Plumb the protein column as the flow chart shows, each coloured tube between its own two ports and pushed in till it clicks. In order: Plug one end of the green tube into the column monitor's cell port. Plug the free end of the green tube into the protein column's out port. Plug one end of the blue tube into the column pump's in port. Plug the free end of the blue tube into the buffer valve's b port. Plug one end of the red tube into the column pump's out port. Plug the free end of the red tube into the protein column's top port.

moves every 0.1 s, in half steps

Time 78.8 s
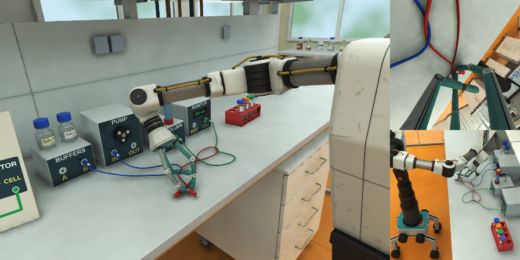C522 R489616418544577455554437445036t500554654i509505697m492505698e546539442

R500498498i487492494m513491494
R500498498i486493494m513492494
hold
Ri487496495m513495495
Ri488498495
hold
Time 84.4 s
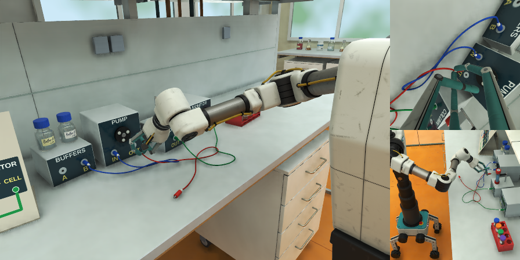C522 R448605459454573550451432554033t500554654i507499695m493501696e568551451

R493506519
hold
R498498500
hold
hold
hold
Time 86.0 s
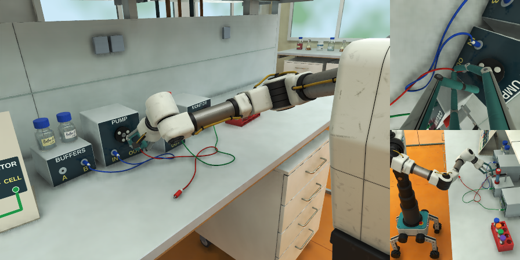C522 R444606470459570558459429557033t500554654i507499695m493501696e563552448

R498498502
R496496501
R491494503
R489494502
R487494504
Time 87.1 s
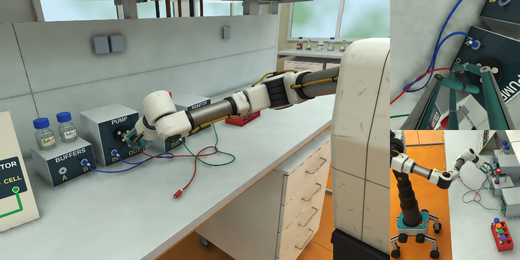C522 R442606471459570558459429557034t500554654i506495694m491496695e561551447

R488496508
R486496512
R485494516i490505498m514504497
R483492517m513506498
R483492515i491507499
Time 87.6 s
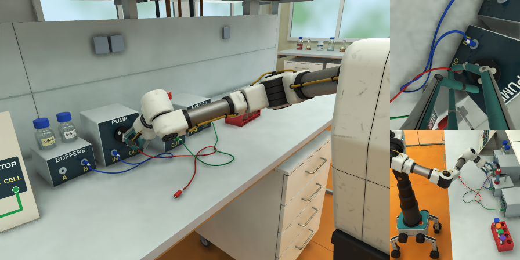C522 R441606473459570558459429557037t500554654i505492692m491493694e560551447

R485492514
hold
R490494512
R492496511
R498498502
R507502493
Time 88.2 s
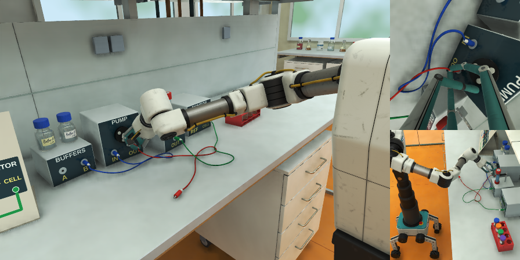C522 R440605473459571558459429557040t500554654i504490691m489491695e559550447

R512504488e513504506
R515506484e515504507
R512502488
R508500491
hold
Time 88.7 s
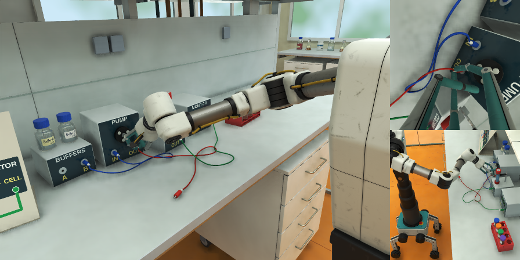C522 R442606471459570558459429557033t500554654i507500695m492502697e561551448

Ri490502497m512500496
Ri491503498m511501497
Ri508504499m492505499
Ri507503498m493503498
Ri507501498m492501498
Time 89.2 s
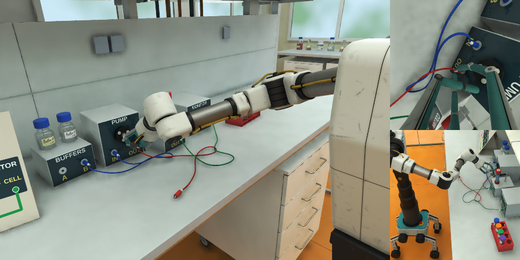C522 R443606471459570558459429557042t500554654i513504693m486506696e562551448

Ri509505502m492503501
Ri504504504m496504503
Ri500503503m499504503
Ri498501503
Ri500501502m502500501
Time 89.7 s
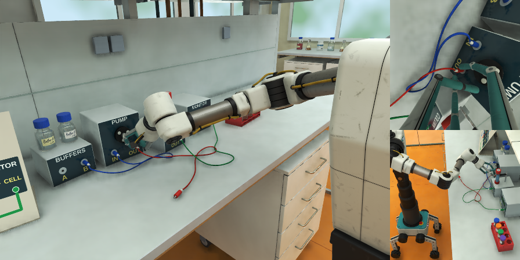C522 R443606471459570558459429557049t500554654i517509698m482510699e562551448

Ri501501502m501500501
Ri500501501
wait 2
R513478484500498500500
R525460472500492500500
R532450467500480500500
R534458467500468498500
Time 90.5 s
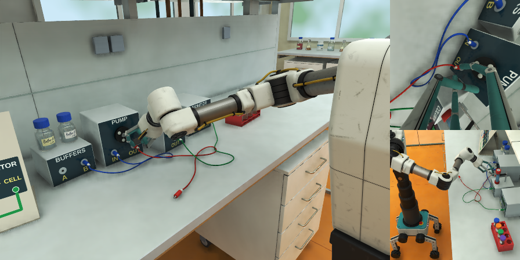C522 R446601468456570556457428555049t500554654i517510699m483510700e566550450

R535468472499458496500e575470537
R535472472499454496500e579468536
R535476472500454498500e580468532
R536480470500454498500
R536486468500454498500
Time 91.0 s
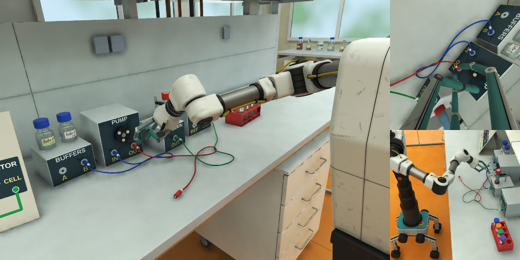C522 R452596461442571540440429538049t500554654i517510699m483510700e582544457

R536488470499452496500
R538494468499452496500
R538498470498454498500
R538502468500454498500
R536504470500454498500
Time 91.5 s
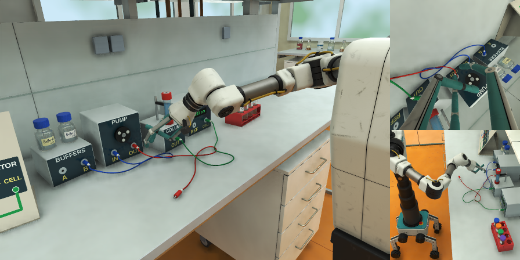C522 R460595453433572518429431515049t500554654i517510699m483510700e597539460

R535506472501454496500
R535506472499454496500e545456508
R535506472498452498500e537452506
R533506471498452498500e532452505
R534506469500454498500e522452504
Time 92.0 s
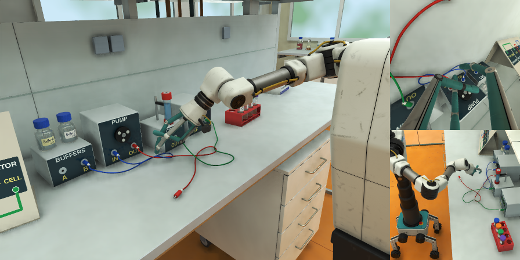C522 R468597446432573494427432490049t500554654i517510699m483510700e606531462

R533506471501454496500e518456503
R533506471501454496500e512464502
R533506471501454496500e506474501
R532508469501454496500e498480502
R532506467501452496500
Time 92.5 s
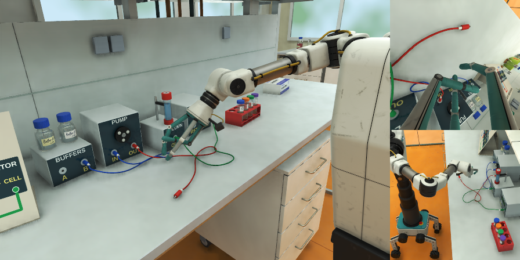C522 R475599439439575473434434465049t500554654i517510699m483510700e609523462

R530508467501452496500
R530506467499452496500
R530508467499452496500
R529508464500452498500
R525510464500452498500
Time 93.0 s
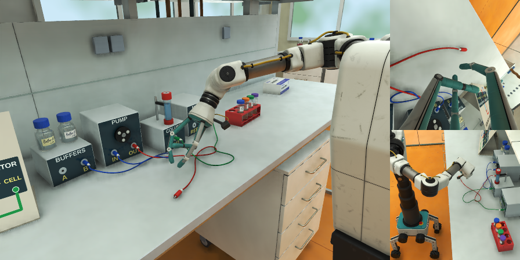C522 R483602431454576454448435444049t500554654i517510699m483510700e606525462

R521512461500454498500e466514498
R513518460501454496500e452512498
R506524454501458496500e446512497
R495528459500470498500
R486526465
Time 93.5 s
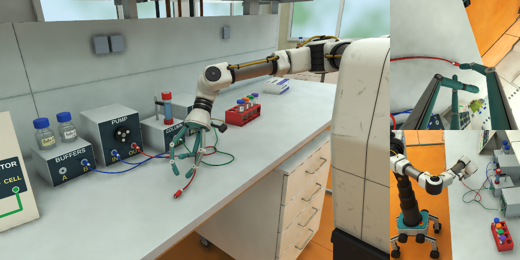C522 R487606422472576442467436431049t500554654i517510699m483510700e596528462

R484518475
R489512482
hold
hold
hold
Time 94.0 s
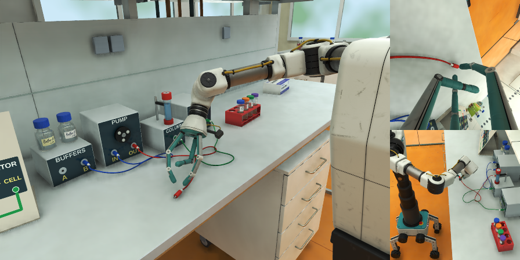C522 R485609419474576441469436430049t500554654i517510699m483510700e593530461

R503516496
R505532497500502498500
R505540497500504498500
R503534496
R501522496
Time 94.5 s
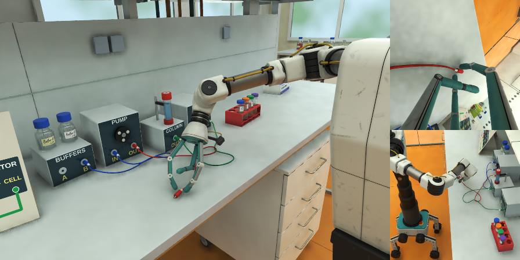C522 R485616419473577442467436431049t500554654i517510699m483510700e593533461

hold
hold
hold
hold
R500498498i486492495m514492495
hold
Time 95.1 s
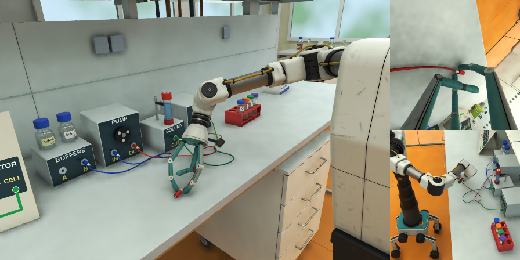C522 R485617419473577442467436431038t500554654i510506697m490505697e593534461

Ri487493495m513493495
Ri489494496m512494495
Ri488494496m513494495
Ri488496496
Rm512496495
hold
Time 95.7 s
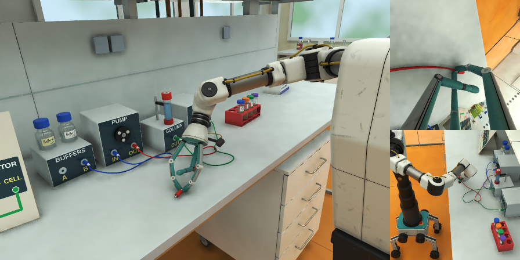C522 R485616419473577442467436431033t500554654i507502696m493502696e593534461

hold
R500476498504500501500
R500450498508498499500e505466505
R497416504518492499500e501440506
R496396510529488499500e493420505
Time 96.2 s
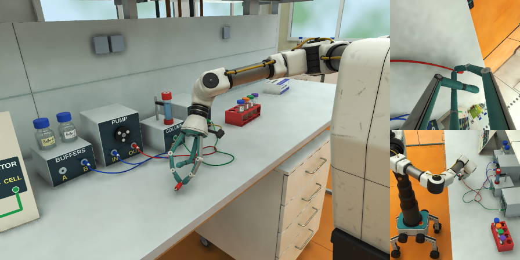C522 R485608420474580446469440426032t500554654i506501696m493501696e593529462

R492388521539484499500e486410502
R490388533543482497500e480408499
R491392543543482497500e477412494
R489396551543482497500
R491396553543482497500
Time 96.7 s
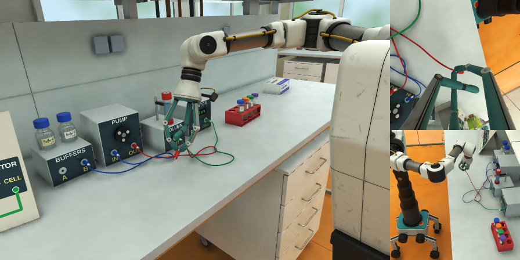C522 R484586430481594471479467408032t500554654i506501696m493501696e589510461

R490398555545482498500
R491398553545482498500e485424483
R490400555545484498500
R491400553545484498500
R493404554545482498500
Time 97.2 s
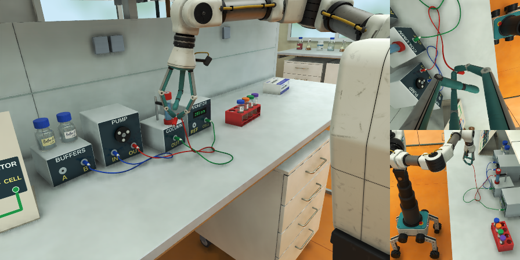C522 R482565445484599501491499400032t500554654i506501696m493501696e585494457

R492404556545482498500
R492408559545482498500e493448481
R490414567545484498500e495450481
R489424575545484498500e499460484
R488436583545482498500e502476490
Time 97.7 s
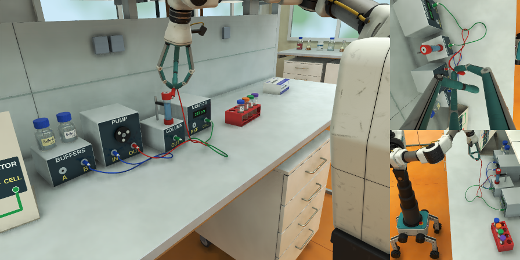C522 R480546462484594530505531405032t500554654i506501696m493501696e583483453

R488450591545482498500e505486495
R489460598545482498500e508494499
R489468600545482500500e510500502
R487474601547482500500e511508506
R485482601545482500500e509514508
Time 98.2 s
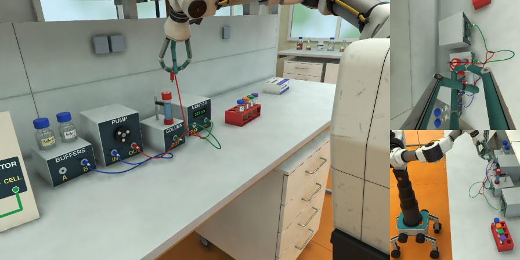C522 R477538485479580557517560422032t500554654i506501696m493501696e584481452

R480500594541484499500
R474520581533488500500
R472534554522492500500
R476536530
R484528511
